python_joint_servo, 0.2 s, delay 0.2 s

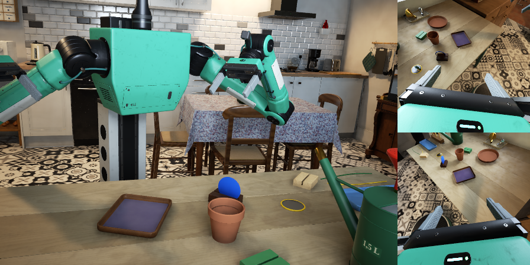R joints -31 47 77 136 -75 93 -19, 317 -473 228, 65 40 -65, 54 -84 3, 110. L joints 54 35 -32 128 -96 84 -4, 479 59 243, 19 -74 -65, -98 -21 -4, 110. Torso joints 608. Base. Camera 1186 -608 379, -75 60 -27, 61 79 5
right.servo_j([-0.543, 0.812, 1.349, 2.370, -1.311, 1.628, -0.331])
right.gripper.move(0.110)
left.servo_j([0.938, 0.603, -0.565, 2.228, -1.675, 1.470, -0.067])
left.gripper.move(0.110)
torso.move(0.608)
base.move(0.000, 0.000, 0.000)

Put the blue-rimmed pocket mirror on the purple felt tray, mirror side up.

right.servo_j([-0.542, 0.810, 1.362, 2.381, -1.303, 1.633, -0.323])
left.servo_j([0.934, 0.611, -0.556, 2.239, -1.668, 1.469, -0.066])
base.move(0.042, -0.061, 0.000)
